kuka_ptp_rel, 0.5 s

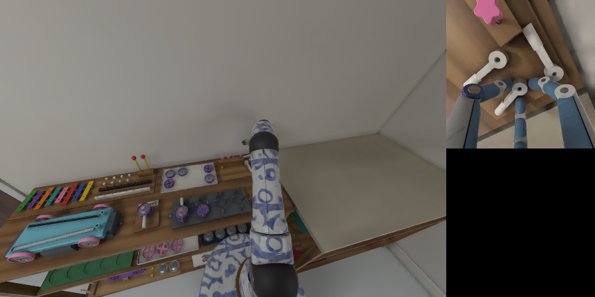R joints 13 56 -17 64 17 63 34, 617 -214 807, 0 2 -100, 43 -90 -2, 32, tips 0 -24 147, 20 12 147, -22 12 147. Torso joints 453. Base. Camera 22 132 1485, 73 -17 -66, -22 -98 0

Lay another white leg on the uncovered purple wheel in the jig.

PTP_REL {A1 -0.02, A2 0.07, A3 -0.04, A4 -0.02, A5 0.04, A6 0.00, A7 0.24}
GRIP(20.2)
SET_thumb({thumb_x 0.0, thumb_y 1.6, thumb_z -0.8})
SET_index({index_x -2.0, index_y -0.3, index_z 0.4})
SET_middle({middle_x 6.7, middle_y -3.9, middle_z 0.1})
